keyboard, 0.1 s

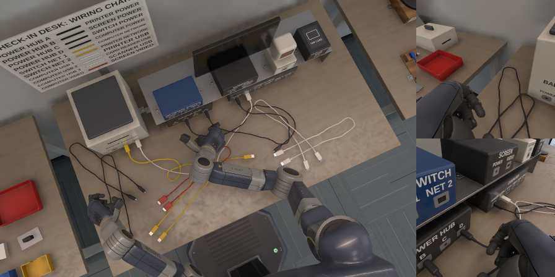R -8 1185 252, -31 89 34, 74 1 67, 15, tips 17 26 106, 18 68 108, 7 44 74, -10 40 66, -21 38 59. L -334 1123 16, 11 88 46, 98 0 -22, 13, tips 17 -27 107, 17 -67 108, 7 -43 74, -10 -40 66, -22 -39 59. Base. Camera 1996, 0 98 19, 100 0 0

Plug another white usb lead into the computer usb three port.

R> d16 w7 q6 x1
